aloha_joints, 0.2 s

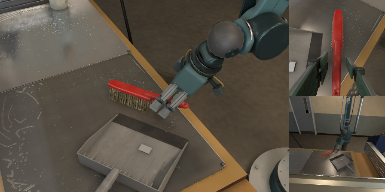R joints -36 33 156 -21 71 49, 699 354 58, 46 -8 -88, -17 -99 0, 58. Torso joints 179. Camera 561 999 714, 22 -69 -69, -96 -30 -1
[-0.621, 0.583, 2.721, -0.363, 1.235, 0.853, 0.35, 0.179]

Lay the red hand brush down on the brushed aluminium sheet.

[-0.640, 0.518, 2.678, -0.369, 1.241, 0.871, 0.38, 0.179]
